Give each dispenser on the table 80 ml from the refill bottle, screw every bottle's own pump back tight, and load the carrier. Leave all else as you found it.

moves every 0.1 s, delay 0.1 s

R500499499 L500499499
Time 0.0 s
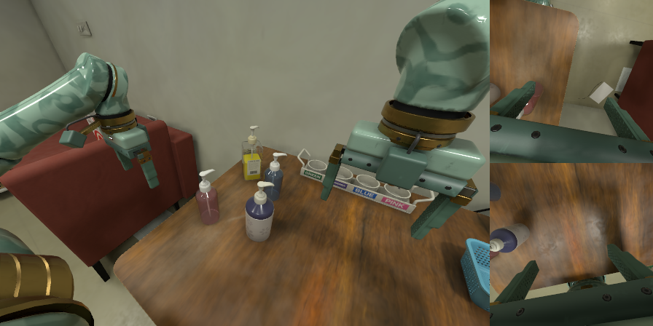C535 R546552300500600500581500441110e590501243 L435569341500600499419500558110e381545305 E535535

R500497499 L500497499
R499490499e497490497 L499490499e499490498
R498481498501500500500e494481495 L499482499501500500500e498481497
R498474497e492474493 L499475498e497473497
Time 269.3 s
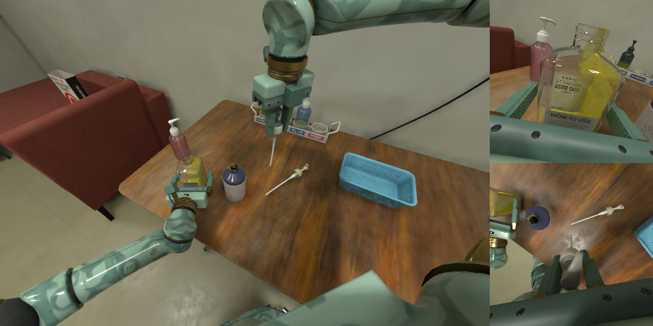C548 R513565341501600500587500549029e578502320 L457619351498514599600500502104e405594251 E480548

R448499505501493501500 L501497480
R460499503501495501500 L502495467e488503483
R474499502501496501500 L505494459
R487500501 L515495461500501500500
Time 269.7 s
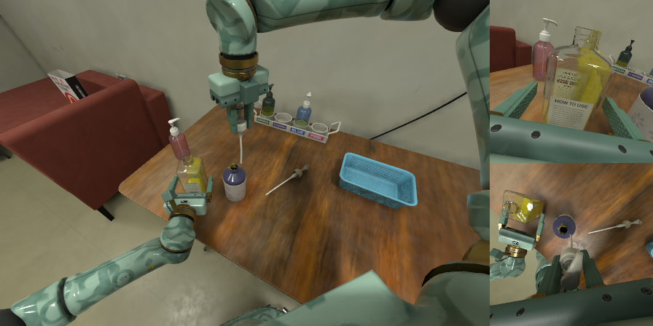C548 R494565342500600500583500556029e563502323 L458618340498514599600500502104e401595244 E480548

R496499500 L527497469501502500500
L540500482501504501500
L550503492500505500500
L553504498500505500500e534511515
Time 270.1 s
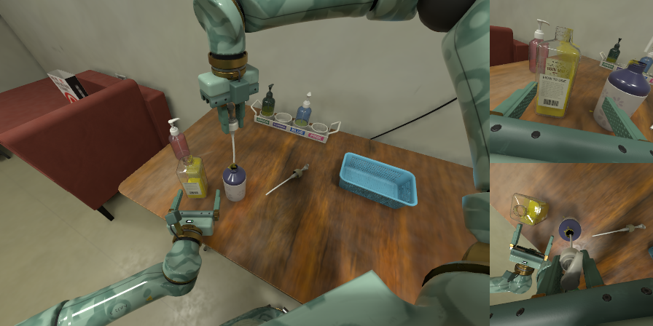C548 R492565343500600501582500557029e562502323 L470617330502514599600500498104e408601243 E480548

L550504499500504500500
L538502499500504500500
L525501498
L512500499
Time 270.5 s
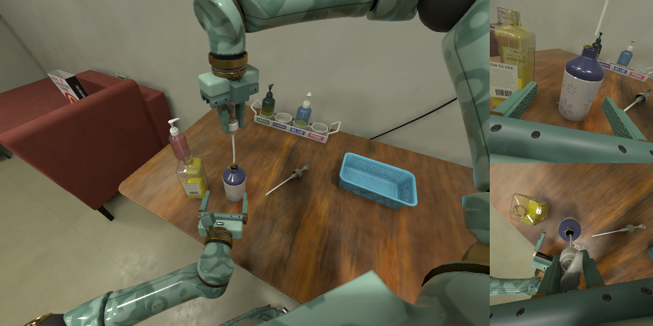C548 R492565343500600501582500557029e561502323 L489619329507514599600500492104e419604247 E480548

hold
hold
hold
L501501504
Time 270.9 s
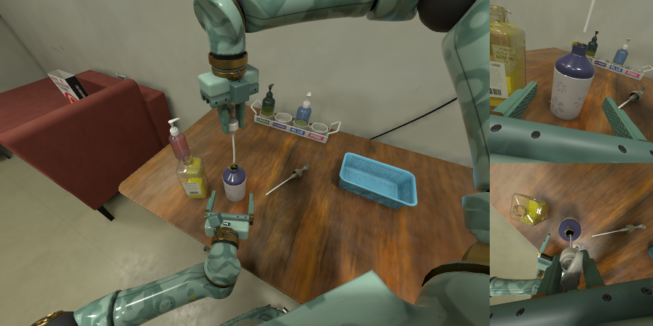C548 R492565343500600501582500557029e561502323 L491619329508514599600500492104e420604247 E480548

L501502510500501500500
L502502519
L502503526500501500488
L503504530
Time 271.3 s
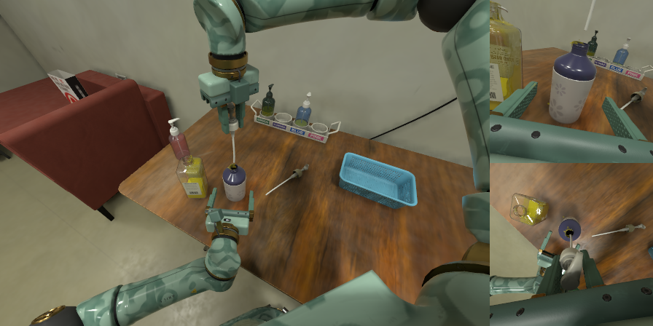C548 R492565343500600501582500557029e562502323 L491620334509514599600500491104e421603250 E480548

L503503529
L502502522500500500500
L501501514
L501501506
